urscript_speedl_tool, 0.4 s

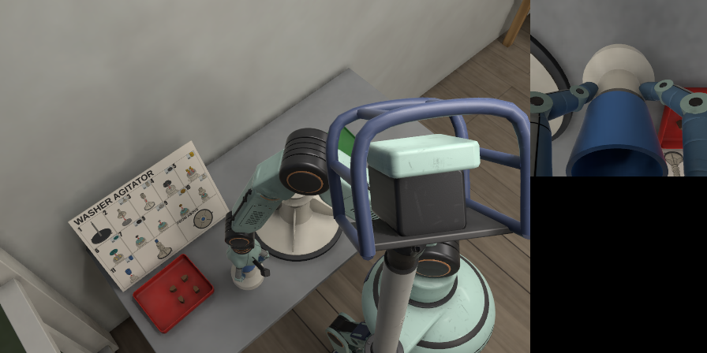R -121 1360 527, -1 100 1, -98 -1 -21, 48, tips 0 -32 145, 27 16 146, -28 17 146. Base. Camera 1463, -4 85 52, 100 5 0

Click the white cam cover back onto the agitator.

speedl(in_tool([-0.076, -0.081, -0.240, 0.00, 0.00, 0.00]), a=5)
rq_move(194)
set_thumb([0.000, 0.000, 0.000])
set_index([0.000, 0.000, 0.000])
set_middle([0.000, 0.000, 0.000])
set_base([0.000, 0.000, 0.000])
